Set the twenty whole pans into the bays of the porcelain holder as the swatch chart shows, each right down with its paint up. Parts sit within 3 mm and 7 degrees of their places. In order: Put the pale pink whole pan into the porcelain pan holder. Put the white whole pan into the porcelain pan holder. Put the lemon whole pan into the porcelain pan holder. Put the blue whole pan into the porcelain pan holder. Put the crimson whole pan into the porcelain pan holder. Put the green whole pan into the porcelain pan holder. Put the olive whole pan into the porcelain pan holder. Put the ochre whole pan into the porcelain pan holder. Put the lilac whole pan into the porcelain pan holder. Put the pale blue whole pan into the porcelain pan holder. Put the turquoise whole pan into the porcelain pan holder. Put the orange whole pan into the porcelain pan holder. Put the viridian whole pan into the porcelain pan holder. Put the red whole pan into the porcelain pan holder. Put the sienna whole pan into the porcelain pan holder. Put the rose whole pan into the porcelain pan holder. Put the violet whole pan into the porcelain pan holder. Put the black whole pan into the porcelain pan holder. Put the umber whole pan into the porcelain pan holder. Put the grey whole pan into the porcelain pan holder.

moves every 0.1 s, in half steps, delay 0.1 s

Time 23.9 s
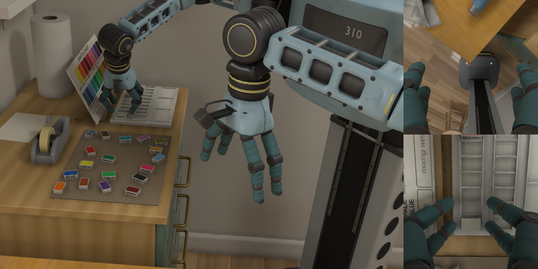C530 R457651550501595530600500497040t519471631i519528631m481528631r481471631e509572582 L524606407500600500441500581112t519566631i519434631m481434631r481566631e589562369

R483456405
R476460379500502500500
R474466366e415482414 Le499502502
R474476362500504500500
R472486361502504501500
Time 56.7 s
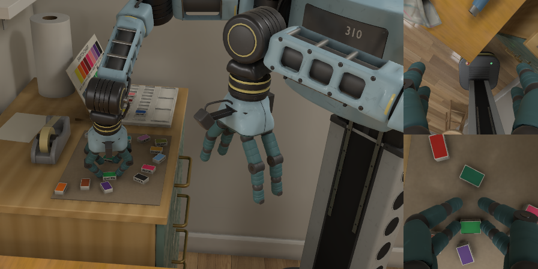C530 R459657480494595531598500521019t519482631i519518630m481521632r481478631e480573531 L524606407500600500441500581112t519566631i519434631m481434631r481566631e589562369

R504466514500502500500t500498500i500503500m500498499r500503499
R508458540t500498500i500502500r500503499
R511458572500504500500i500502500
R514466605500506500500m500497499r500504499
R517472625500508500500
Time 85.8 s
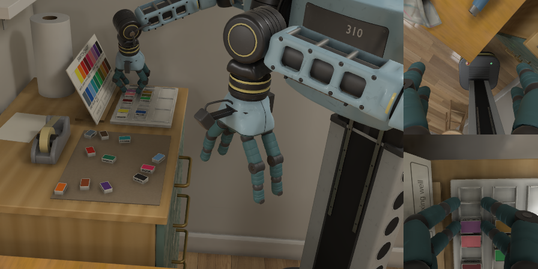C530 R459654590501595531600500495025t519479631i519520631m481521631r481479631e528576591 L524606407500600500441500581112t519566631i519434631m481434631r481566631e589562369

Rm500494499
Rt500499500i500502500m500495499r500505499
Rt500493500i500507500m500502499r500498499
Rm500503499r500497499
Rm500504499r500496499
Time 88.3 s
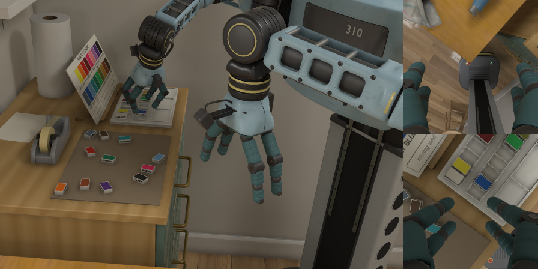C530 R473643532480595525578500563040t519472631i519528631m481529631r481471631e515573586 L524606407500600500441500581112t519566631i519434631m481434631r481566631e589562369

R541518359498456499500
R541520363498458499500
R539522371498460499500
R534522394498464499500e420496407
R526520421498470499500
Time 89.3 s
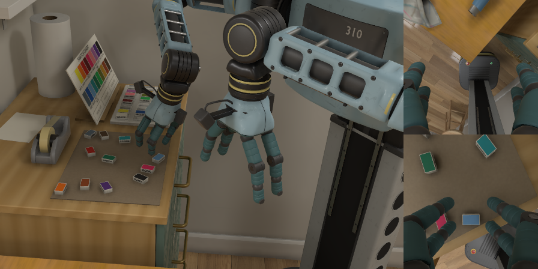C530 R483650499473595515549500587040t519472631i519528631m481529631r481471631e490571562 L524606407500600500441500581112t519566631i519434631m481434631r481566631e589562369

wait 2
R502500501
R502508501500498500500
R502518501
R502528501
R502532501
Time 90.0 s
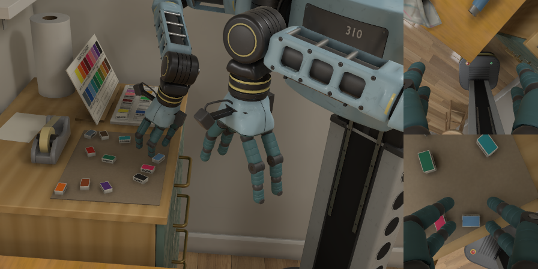C530 R482652499473595515549500587040t519472631i519528631m481529631r481471631e490572562 L524606407500600500441500581112t519566631i519434631m481434631r481566631e589562369

R502530501
R502522501
R503512499
hold
hold
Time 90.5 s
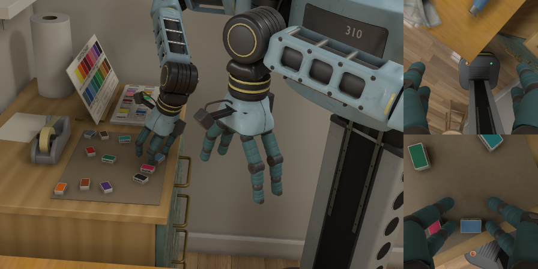C530 R482657499473595515548500587040t519472631i519528631m481529631r481471631e489573560 L524606407500600500441500581112t519566631i519434631m481434631r481566631e589562369

Rt500505500i500495500m500495500r500505500
Rm500490500
Rt500505500m500496500r500505500
Rt500505500i500495500m500496500r500505500
Rt500505500i500495500m500496500r500505500
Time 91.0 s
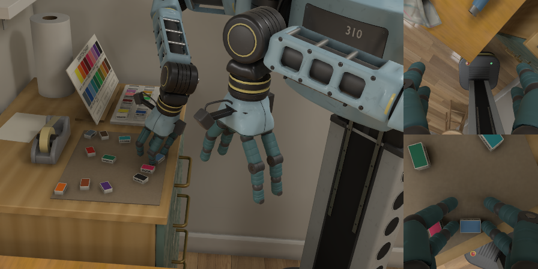C530 R482657499473595515548500587030t519477631i519523631m481522631r481476631e489573560 L524606407500600500441500581112t519566631i519434631m481434631r481566631e589562369

Rm500496500r500505500
Rt500502499i500497499m500496499r500505499
Rt500505498i500492497m500490497r500510497
R502496501t500506497i500489496m500487495r500513495
R501480503499502502500t500505498i500491497m500488496
R501458507499508502500i500495498
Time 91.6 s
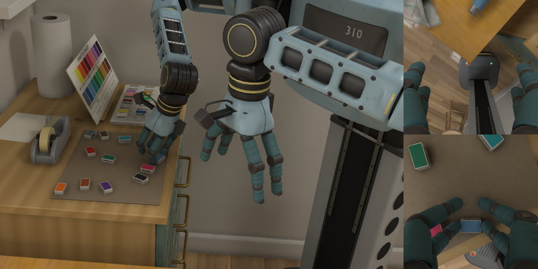C530 R482656499473595515548500587011t519485629i519513628m481520631r481479631e489573561 L524606407500600500441500581112t519566631i519434631m481434631r481566631e589562369

R498436526500518500500t500499500i500501500m500491497r500509497
R493426546500530500500t500495502i500507503m500496499r500504499
R488430569500540500500t500493502i500510503m500499500r500501500
R486442586500544500500t500494502i500509503m500500501r500501500
R483456595501546498500t500497501m500499500r500501500
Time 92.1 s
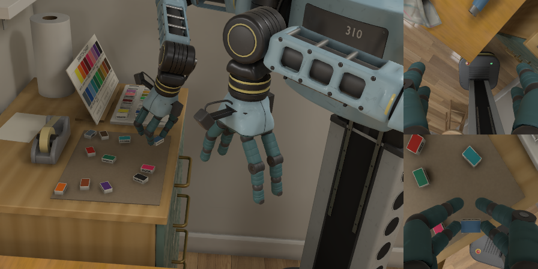C530 R481644507476595519563501578019t519481630i519517630m481522631r481478631e498571572 L524606407500600500441500581112t519566631i519434631m481434631r481566631e589562369

R481468599501546498500
R480478601502548501500r500502500
R482482602502548501500m500497499
R481488603502548501500e573512546
R481492603502546501500r500503500e569516537
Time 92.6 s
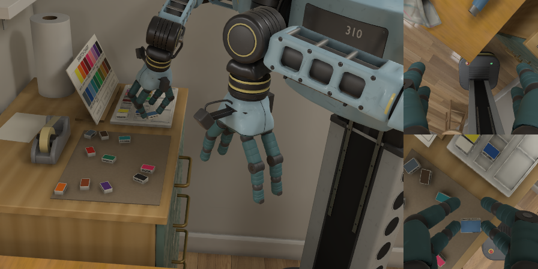C530 R476638527484595525585501553025t519479631i519521631m481522631r481478631e513573585 L524606407500600500441500581112t519566631i519434631m481434631r481566631e589562369

R481502603502546501500e564514532
R481510603502546501500e556514523
R481524603503546499500e547512518
R483534600500546500500m500497499r500504499
R485544587500544500500
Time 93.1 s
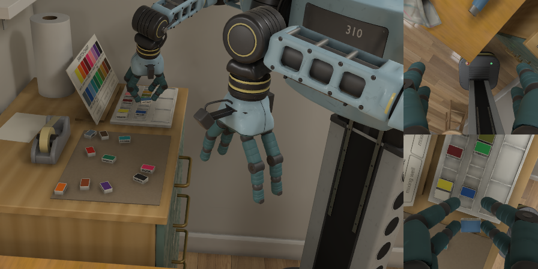C530 R472640549493595530597500523025t519479631i519521631m481522631r481478632e526576591 L524606407500600500441500581112t519566631i519434631m481434631r481566631e589562369

R488552573502538501500m500496499
R491550550502530501500
R497542530502524501500r500504498
R500526513
Rr500505498
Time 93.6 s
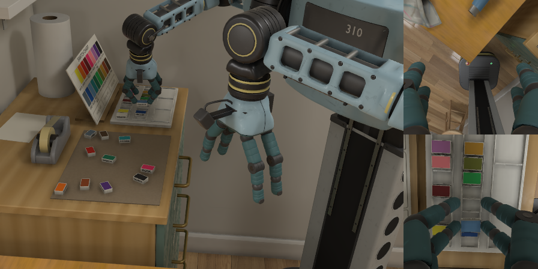C530 R470650561501595531600500499025t519479631i519521631m481522631r481479631e526576591 L524606407500600500441500581112t519566631i519434631m481434631r481566631e589562369

hold
Rm500495500
hold
hold
hold
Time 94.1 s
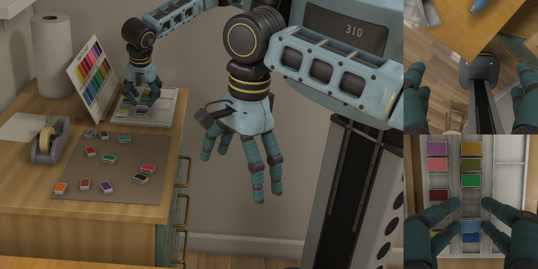C530 R470651561501595531600500497025t519479631i519521631m481522632r481479631e526576591 L524606407500600500441500581112t519566631i519434631m481434631r481566631e589562369

Rm500494498r500505499
hold
R504502500500502500500
R504506500500504500500
R503512499
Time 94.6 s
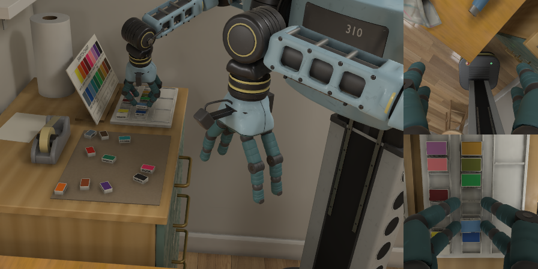C530 R470651561501595531600500497025t519479631i519521631m481521632r481479631e526576591 L524606407500600500441500581112t519566631i519434631m481434631r481566631e589562369

R503514499
R503514499m500494498r500506499
R503512499
hold
hold
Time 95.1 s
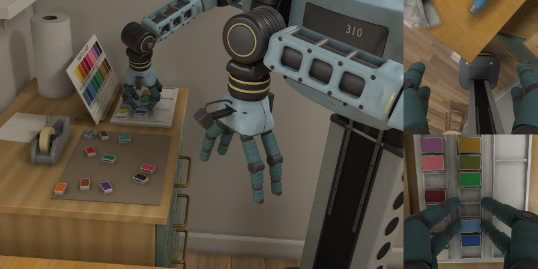C530 R470654561502595531600500495025t519479631i519521631m481521631r481479631e525575590 L524606407500600500441500581112t519566631i519434631m481434631r481566631e589562369

Rm500494498
Rr500507499
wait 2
Rt500492500i500508500m500503498r500498498
Rm500505498r500497498
Rm500505499r500495499
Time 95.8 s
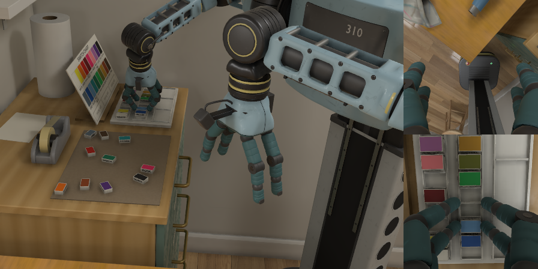C530 R470654561502595531600500495031t519476631i519524631m481522630r481478631e525575590 L524606407500600500441500581112t519566631i519434631m481434631r481566631e589562369

Rm500505500r500495500
Rm500504501
Rr500497500
R503494499m500502501
R503486499m500501501r500499501
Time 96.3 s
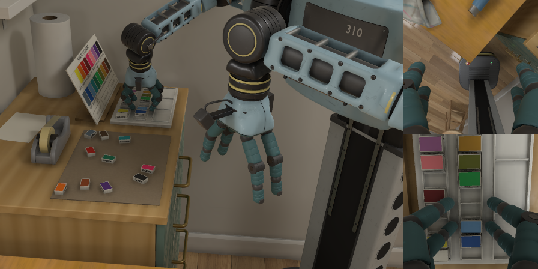C530 R470654561502595531600500496041t519471631i519528631m481528630r481472630e525575590 L524606407500600500441500581112t519566631i519434631m481434631r481566631e589562369

R502474496
R499460488501496503500
R496454466501494503500e490502497
R491450436502488501500e465504486
R485454410500486500500
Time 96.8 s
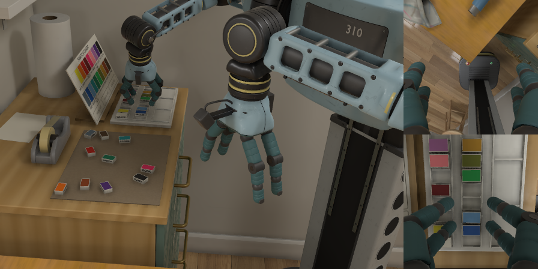C530 R469647557500595531600501499041t519471631i519529631m481529631r481472631e524576590 L524606407500600500441500581112t519566631i519434631m481434631r481566631e589562369

R480458389501484498500
R477470381500484500500
R477482377500482500500
R481502383500484500500
R483522396500484500500
